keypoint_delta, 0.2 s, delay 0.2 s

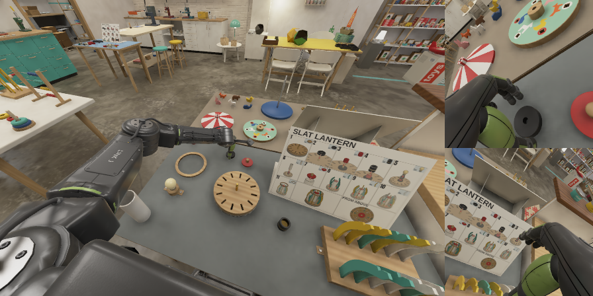R 422 215 132, 1 100 1, 53 -1 85, 96, tips 15 -12 123, 21 106 124, 4 106 125, -13 107 122, -28 104 102. L 44 586 541, -1 100 1, -20 1 -98, 63, tips 15 -8 124, 24 -86 125, 6 -86 125, -10 -40 66, -22 -39 60. Base. Head 17 46. Camera 1411, 0 72 70, 100 0 0

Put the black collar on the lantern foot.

R500500499 L499513500503500510498499491t500495500i500505500m500505500r500500501l500500499 B500500500 E499500
